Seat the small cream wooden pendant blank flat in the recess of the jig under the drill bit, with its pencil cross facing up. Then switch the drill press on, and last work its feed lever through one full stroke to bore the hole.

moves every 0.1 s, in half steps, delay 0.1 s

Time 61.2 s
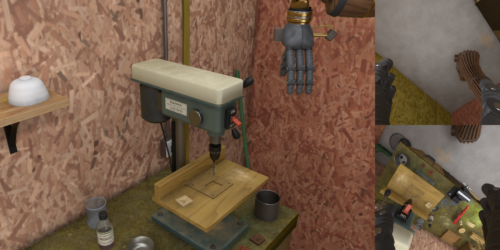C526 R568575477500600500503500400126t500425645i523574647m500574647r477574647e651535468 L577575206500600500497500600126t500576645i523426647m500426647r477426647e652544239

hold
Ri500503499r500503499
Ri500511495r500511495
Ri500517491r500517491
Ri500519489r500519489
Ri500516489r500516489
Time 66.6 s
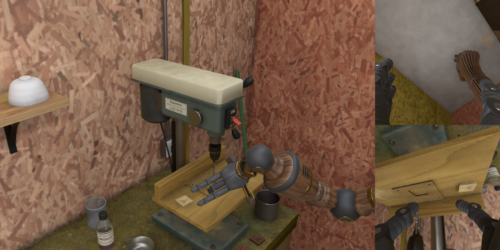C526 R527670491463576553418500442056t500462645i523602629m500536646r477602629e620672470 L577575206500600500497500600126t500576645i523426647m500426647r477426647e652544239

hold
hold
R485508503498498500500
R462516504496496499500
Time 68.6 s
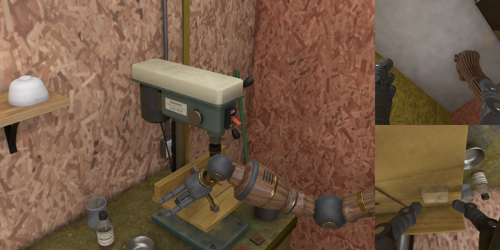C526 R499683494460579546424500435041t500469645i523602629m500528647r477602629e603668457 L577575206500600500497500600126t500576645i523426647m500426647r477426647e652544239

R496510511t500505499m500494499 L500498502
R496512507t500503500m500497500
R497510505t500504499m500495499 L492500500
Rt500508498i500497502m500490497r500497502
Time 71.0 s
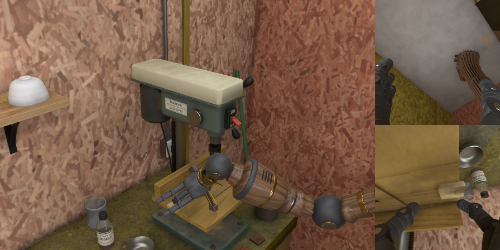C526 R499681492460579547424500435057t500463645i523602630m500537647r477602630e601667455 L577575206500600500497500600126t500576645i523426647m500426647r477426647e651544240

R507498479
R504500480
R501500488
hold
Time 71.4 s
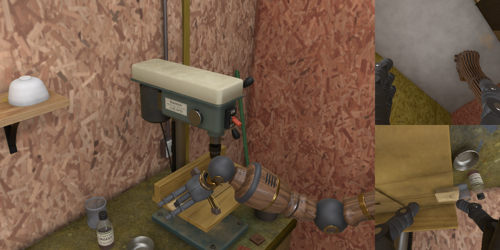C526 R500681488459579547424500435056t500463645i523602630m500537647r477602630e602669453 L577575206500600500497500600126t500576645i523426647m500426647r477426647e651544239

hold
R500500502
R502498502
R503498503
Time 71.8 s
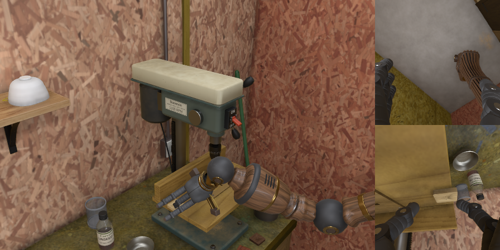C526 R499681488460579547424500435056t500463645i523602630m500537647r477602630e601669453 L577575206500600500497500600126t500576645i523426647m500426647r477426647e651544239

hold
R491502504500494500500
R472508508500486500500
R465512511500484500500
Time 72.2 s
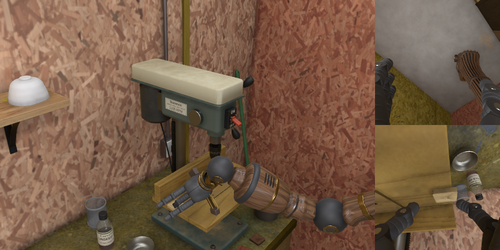C526 R498682489458579545426500432056t500463645i523602630m500537647r477602630e601668453 L577575206500600500497500600126t500576645i523426647m500426647r477426647e651544239

R471516510500488500500
R482516508500492500500
R489512504
R496508501
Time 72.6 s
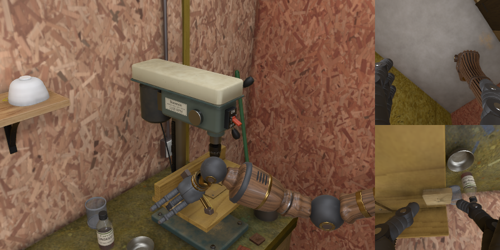C526 R492685491455579542432500427056t500463645i523602630m500537647r477602630e599666454 L577575206500600500497500600126t500576645i523426647m500426647r477426647e651544239

hold
R502500500 L502500500
L504498501
L500498502
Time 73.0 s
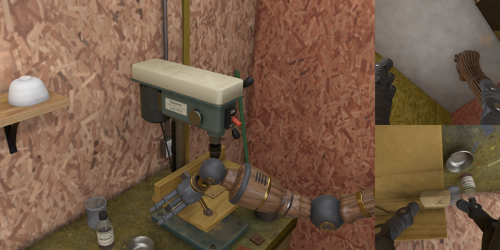C526 R492686490455579542432500426056t500463645i523602630m500537647r477602630e599665453 L578575206500600500497500600126t500576645i523426647m500426647r477426647e652544239

Rt500508500m500492500
Rt500512500m500488500
Rt500512500m500488500
R502498498t500505500m500496500
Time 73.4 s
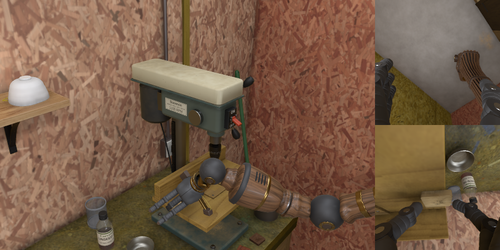C526 R491686491455579542432500427041t500470645i523602630m500529647r477602630e599665453 L577575206500600500497500600126t500576645i523426647m500426647r477426647e651544240

Rt500504499m500493498
R502500498t500504499i500497502m500493498r500497502
Rt500506499i500494505m500491498r500494505
Rt500505499i500494505r500494505
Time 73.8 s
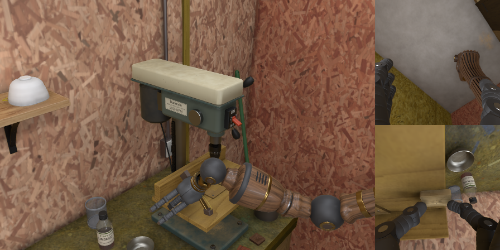C526 R492686491455579542432500427029t500475644i523600631m500522645r477600631e599665454 L578575206500600500497500600126t500576645i523426647m500426647r477426647e651544239

Ri500494505r500494505
Ri500494505r500494505
Ri500493505r500493505
Ri500496503r500496503
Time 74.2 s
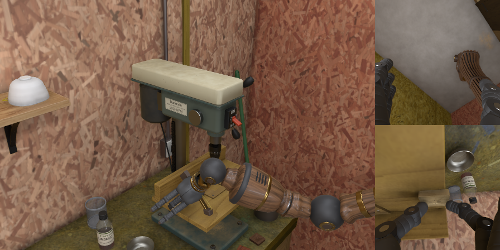C526 R492686491455579542432500427026t500476644i523593637m500520645r477593637e599666453 L577575206500600500497500600126t500576645i523426647m500426647r477426647e651544239

hold
Ri500499501r500499501
Rt500505499m500494498
Ri500503498r500503498
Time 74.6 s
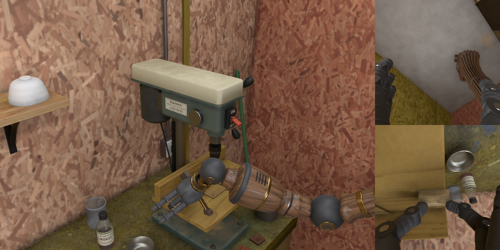C526 R492686491455579542432500427026t500476644i523590639m500520645r477590639e599666453 L577575206500600500497500600126t500576645i523426647m500426647r477426647e651544239

R500500500i500503498r500503498
Rt500504499m500493498
R500502500i500503498r500503498 L502498500
hold
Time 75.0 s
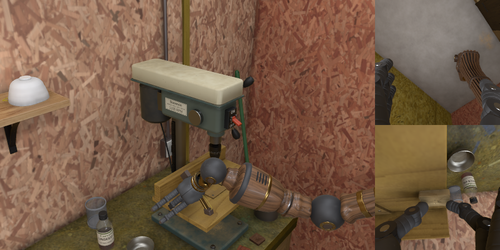C526 R492686491455579542432500427026t500477644i523592638m500521645r477592638e599665454 L578575206500600500497500600126t500576645i523426647m500426647r477426647e652544239

Ri500503498r500503498
Ri500503498r500503498
R498502500 L500500500
hold
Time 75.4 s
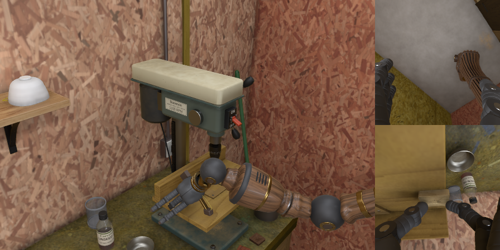C526 R492686491455579542432500427026t500476644i523596635m500520645r477596635e599665453 L577575206500600500497500600126t500576645i523426647m500426647r477426647e651544239

hold
L498500502
hold
hold
R508488510 L500498502
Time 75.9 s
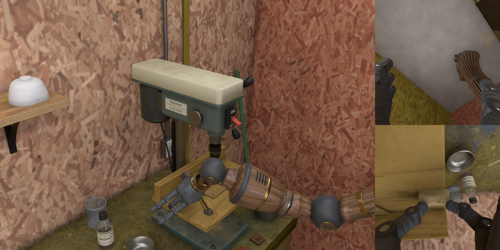C526 R492686491455579542432500427026t500476644i523595636m500520645r477595636e599666453 L577575206500600500497500600126t500576645i523426647m500426647r477426647e651544239

R520478521500498502500 L504498501
R536476534 L504498501
R550484544 L502498502
R558494545498502502500 L499498504
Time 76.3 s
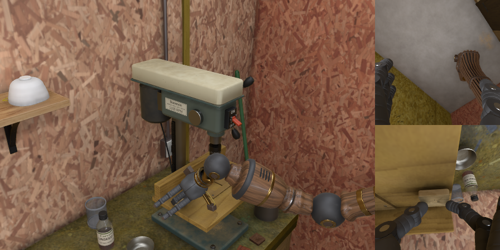C526 R495683494454578542433500426026t500476644i523595636m500520645r477595636e602666458 L578575206500600500497500600126t500576645i523426647m500426647r477426647e652544239

R561500542
R562502536498504500500
R562502534496504499500
R559502537
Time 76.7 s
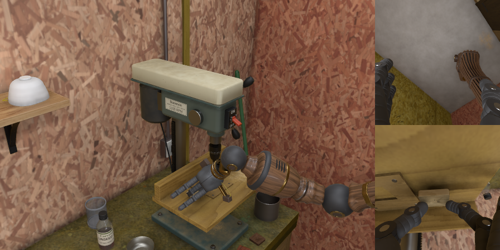C526 R509682503454579541431498427026t500476644i523595636m500520645r477595636e615667471 L577575206500600500497500600126t500576645i523426647m500426647r477426647e651544240

R556500543498498498500
R550498552500496498500
R537498555502494498500 L504498501
R521502545502492498500
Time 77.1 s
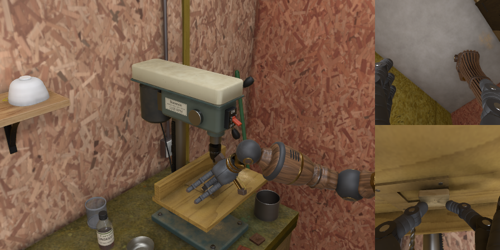C526 R521682513455579541432498427026t500476644i523595636m500520645r477595636e629662485 L577575206500600500497500600126t500576645i523426647m500426647r477426647e651544239

R508504528502494498500 L498500498
R502502511
hold
hold
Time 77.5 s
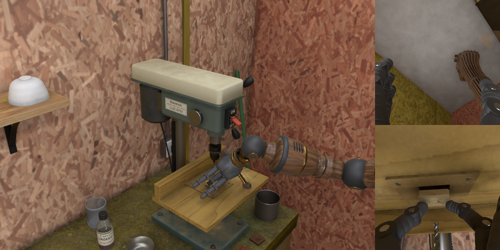C526 R524683520454579540435500424026t500476644i523595636m500520645r477595636e634657490 L577575206500600500497500600126t500576645i523426647m500426647r477426647e652544239

hold
R503500503 L502498502
hold
R500502502498500498500
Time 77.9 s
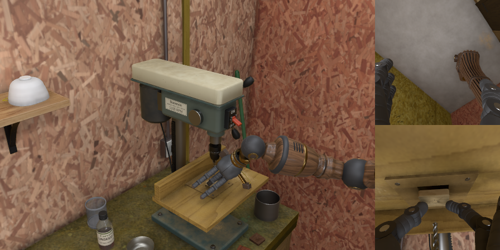C526 R524683520454579540435500424026t500476644i523595636m500520645r477595636e634657490 L578575206500600500497500600126t500576645i523426647m500426647r477426647e651544239

R498504502495500495500
R498506500495500493500
R500506498
R502506500
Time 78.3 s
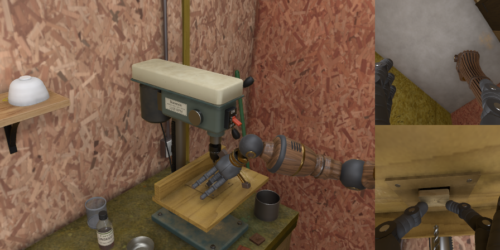C526 R524684520456582538435500424026t500476644i523595636m500520645r477595636e632657489 L577575206500600500497500600126t500576645i523426647m500426647r477426647e651544239

R502506500
R502504500
hold
hold
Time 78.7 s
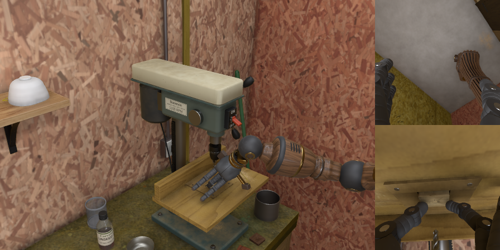C526 R524685520457582538435501424026t500476644i523595636m500520645r477595636e632658489 L577575206500600500497500600126t500576645i523426647m500426647r477426647e651544239

hold
Ri500503498r500503498
R502498500 L504498499
Rt500504499i500502499m500495499r500502499
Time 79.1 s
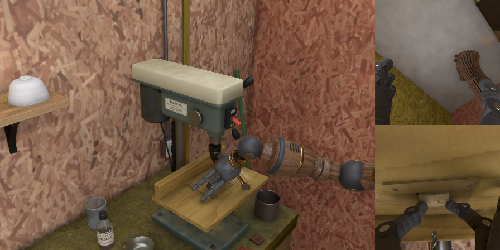C526 R524686520457582538435501424026t500476645i523596635m500520645r477596635e632658489 L577575206500600500497500600126t500576645i523426647m500426647r477426647e652544239

Rt500501500i500499501m500498500r500499501 L498500502
Rt500499500m500501500
Rt500497500m500502500 L496500501
R502498500t500496500m500504500
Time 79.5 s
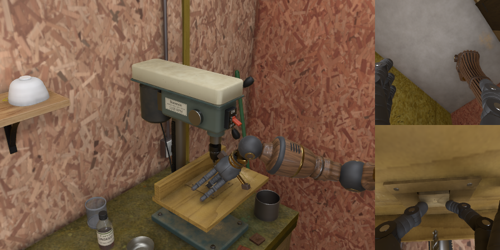C526 R524686520457582538435501424026t500476645i523596635m500520646r477596635e632658489 L577575206500600500497500600126t500576645i523426647m500426647r477426647e651544240

Rt500495500m500505500
R502500498t500491500i500503498m500510500r500503498 L506498499
R500500498i500505496r500505496
Rm500507501
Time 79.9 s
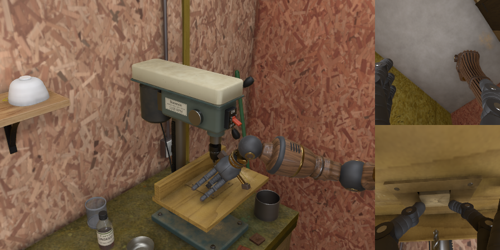C526 R524685520457582538435501424037t500471645i523596635m500526646r477596635e632658489 L577575206500600500497500600126t500576645i523426647m500426647r477426647e651544240

Ri500504496r500504496
Ri500503497r500503497
Ri500503497r500503497
R502496498
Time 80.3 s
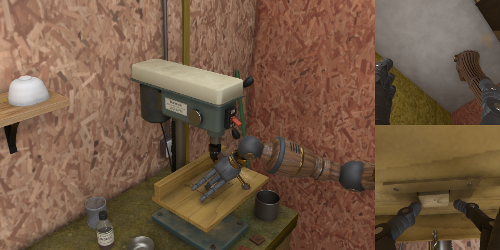C526 R524686520457582538435501424049t500466645i523599633m500532647r477599633e632658489 L577575206500600500497500600126t500576645i523426647m500426647r477426647e651544239

R510484494
R517472485
R533460470502502502500
R548454457503502505500
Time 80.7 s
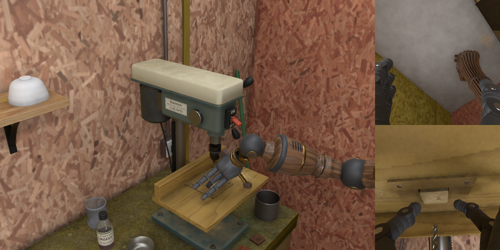C526 R525683518457582538435501424049t500466645i523599632m500533647r477599632e634656491 L577575206500600500497500600126t500576645i523426647m500426647r477426647e651544239

R556452451503502505500
R550458449502502502500
R535470461
R520480476500502500500 L496502499
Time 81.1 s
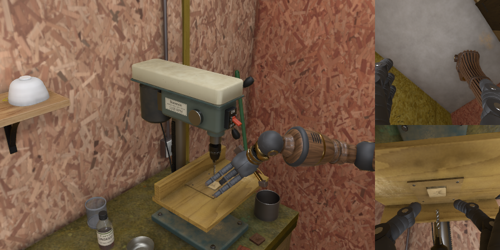C526 R536673508455579541433500426049t500466645i523599632m500533647r477599632e645644500 L578574206500600500497500600126t500576645i523426647m500426647r477426647e651544239

R508490490
hold
hold
L502498502
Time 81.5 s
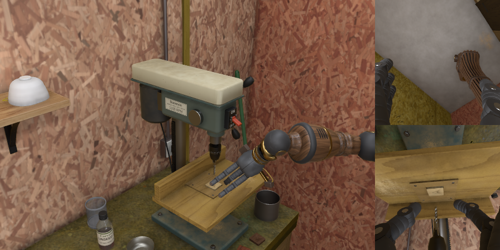C526 R539670505455579542433501426049t500466645i523599632m500533647r477599632e647638502 L577575206500600500497500600126t500576645i523426647m500426647r477426647e651544239

hold
hold
R503494497497508505500t500504500m500496500
R508490493494516511500m500495500
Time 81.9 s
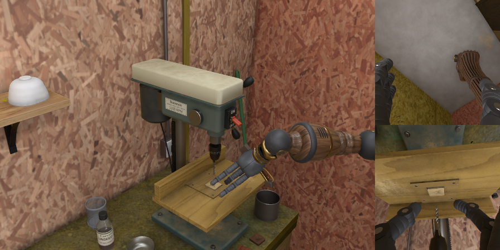C526 R539670505455579541433500426049t500466645i523599632m500533647r477599632e647638503 L577575206500600500497500600126t500576645i523426647m500426647r477426647e651544239

R510488490490528518500t500504500m500495500
R511488488484540525500t500504500m500495500
R509490488481546531500t500504500m500495500
R511492488481548533500t500504500m500495500
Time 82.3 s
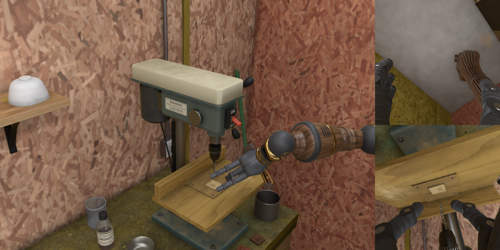C526 R540668503454576545420485442040t500469645i523599632m500527647r477599632e648633504 L577575206500600500497500600126t500576645i523426647m500426647r477426647e651544239

R508490490482548535500t500504500m500495500
R506490493482548537500t500504500m500495500 L498498502
R503494495481546539500t500504500m500495500
R505494495481546539500t500504500m500495500
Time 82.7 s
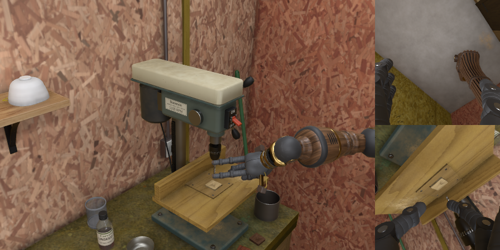C526 R542666501451570552413457477030t500474645i523599632m500521647r477599632e649636503 L578575206500600500497500600126t500576645i523426647m500426647r477426647e651544240

R505490495481544541500t500504500m500495500 L500500500
R506486493482542543500t500504500m500495500
R508486493484540546500t500504500m500495500
R505486495484538546500t500504500m500495500 L504500499
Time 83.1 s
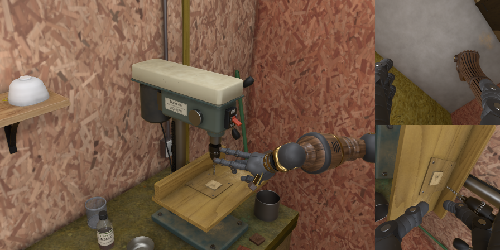C526 R543664500449563559429431512020t500478645i523599632m500516647r477599632e649641502 L577575206500600500497500600126t500576645i523426647m500426647r477426647e651544240

R503484497484536548500t500504501m500495500
R503482497485536550500t500504501m500495500
R506482499485534550500t500505500m500494500
R506480501485530552500t500506500m500494500
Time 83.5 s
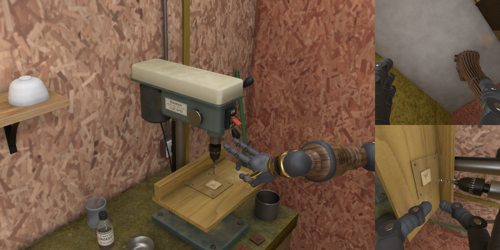C526 R544660499446551567465414537010t500482645i523599632m500510647r477599632e649648499 L577575206500600500497500600126t500576645i523426647m500426647r477426647e651544239

R506476501486526554500t500506500
R508472502488524557500t500505500
R507470504488522557500t500506500
R502468502485520558500t500506500
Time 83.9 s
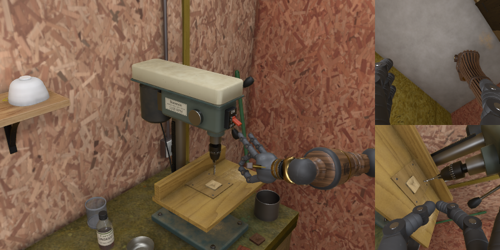C526 R545655500443536574510413549000t500488645i523599632m500505647r477599632e651651498 L577575206500600500497500600126t500576645i523426647m500426647r477426647e651544239

R498466502485518558500t500507497i500502498m500489495r500502498
R499466504485516558500t500503498i500498502m500494497r500498502
R501464506485512560500i500499501m500495497r500499501
R503462507483510560500t500503498i500499500m500494497
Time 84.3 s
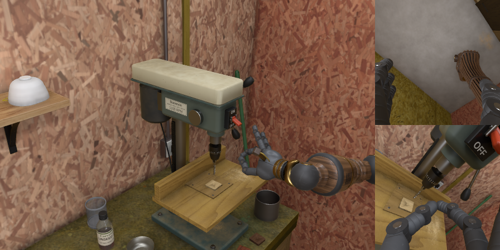C526 R545647501442519579552433553000t500491645i523598633m500505647r477598633e652656495 L577575206500600500497500600126t500576645i523426647m500426647r477426647e652544239

R503462507481510559500i500499500r500499500
R503464507481508557500i500499501m500495498r500499501
R501468506482506553500i500495504r500498501 L498500502
R497472505482504547500r500496503
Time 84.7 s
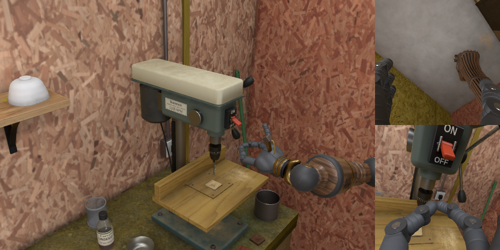C526 R545639502443504582578470555000t500491645i523597634m500505647r477597634e652657494 L578575206500600500497500600126t500576645i523426647m500426647r477426647e652544239

R497480503485504533500t500503499i500498501r500497502
R498488502491502523500i500499500r500497502
R502492498i500499500r500497502 L506498499
R506496499i500498501 L506498499
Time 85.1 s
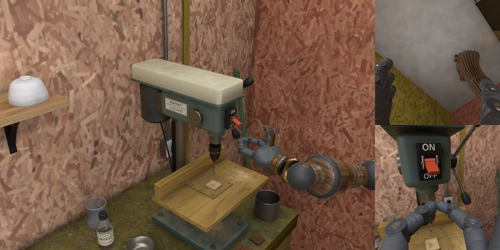C526 R544634502445497583583498555000t500491645i523593637m500505647r477593637e650660492 L577575206500600500497500600126t500576645i523426647m500426647r477426647e652544239

R503500503500500500500t500503499m500496498 L500498500
hold
L493500503
Rt500502499
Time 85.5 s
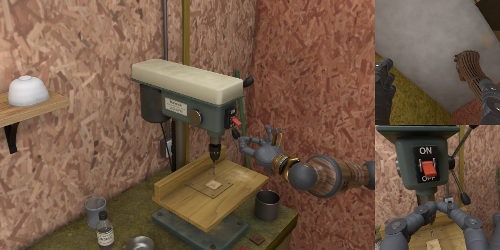C526 R545634503445497583583500555000t500491645i523591638m500505647r477591638e650660492 L578575206500600500497500600126t500576645i523426647m500426647r477426647e651544239

R502498500
R504496499t500502498
L506502499
R500498498e495510497 L504508499e502508498
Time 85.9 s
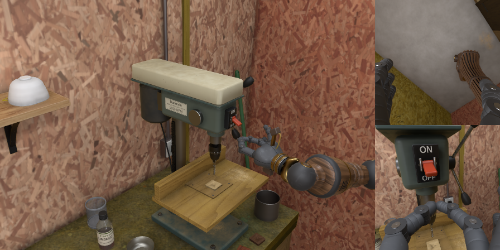C526 R545634503445497583583499555000t500490645i523591638m500505647r477591638e650659493 L577575206500600500497500600126t500576645i523426647m500426647r477426647e651544240

Re492510500 L500512498e500514500
L498516500e498516502
L500518500e500518502
R502496500e490510506 L504520501e500522500
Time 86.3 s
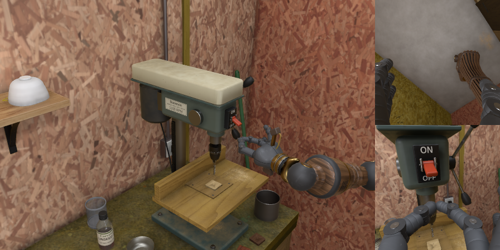C526 R545634503445497583583499555000t500490644i523591638m500504646r477591638e649660493 L577577206500600500497500600126t500576645i523426647m500426647r477426647e651547239

Re489514506 L504522501e500526500
Re487518505 L502528498e500530500
Re487520505 L500532498e502534500
Re489518506 L500522498e499526504
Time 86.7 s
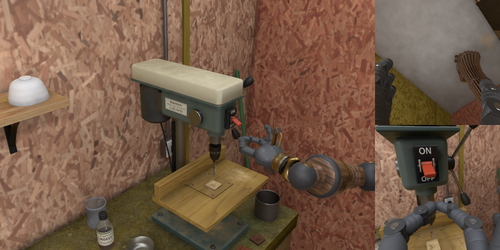C526 R545634503445497583583499555000t500490644i523591638m500504646r477591638e648662495 L578583206500600500497500600126t500576645i523426647m500426647r477426647e652552239

Rt500502499e489516506 Le494522509
Re495508505 Le496510507
Re490514510 L503512505e496528509
Re487514514 L499530504e494538507
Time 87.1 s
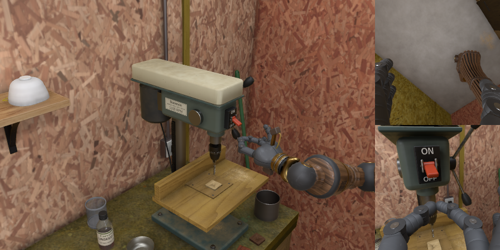C526 R545634502445497583583499555000t500490644i523591638m500504646r477591638e647663495 L577586206500600500497500600126t500576645i523426647m500426647r477426647e653553238

Re487514514 L496538501e498540502
R498498498500500500500e484520507 L498542500e500540500
Re483524504 L500542498e500540500
Re483526502 L502540498e500540500
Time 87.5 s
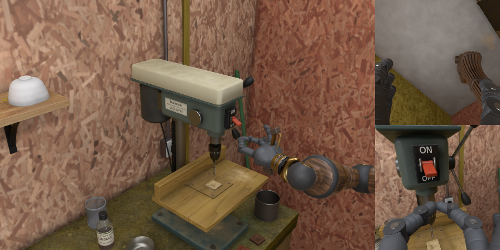C526 R545634503445497583584499555000t500490644i523591638m500504646r477591638e644667497 L577594206500600500497500600126t500576645i523426647m500426647r477426647e652562239

Re483526502 L506538499e502540498
Re484528501 L506538501e500540500
Re483528502 L498538502e498540502
Re482532500 L493540503e495540503
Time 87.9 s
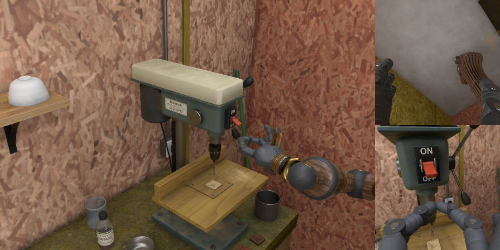C526 R545633502445497583583500555000t500490644i523591638m500504646r477591638e640673498 L578603206500600500497500600126t500576645i523426647m500426647r477426647e653571238

Re478538495 L496542501e498540502
Re475542493 L500542500e500542500
Re473542490 L502540498e500542500
Re472544490 L504538499e500540500
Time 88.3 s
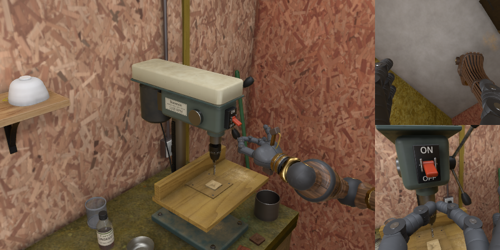C526 R544634503445497583584499555000t500490644i523591638m500504646r477591638e636680497 L577612206500600500497500600126t500576645i523426647m500426647r477426647e652580239

Re470544487 L502538498e502540500
Re467546485 L502538498e502540500
Re465546482 L502534500e500540502
R500500500e463544482 L502530500e497538505
